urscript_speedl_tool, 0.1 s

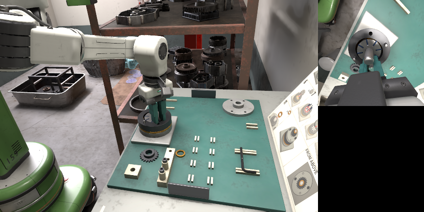R -36 422 628, 0 100 0, 85 0 53, 18. Base. Camera 507, -4 52 85, 100 8 0

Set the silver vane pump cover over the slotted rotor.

speedl(in_tool([0.004, -0.002, 0.001, 0.00, 0.00, 0.00]), a=5)
rq_move(119)
set_base([0.000, 0.000, 0.00])
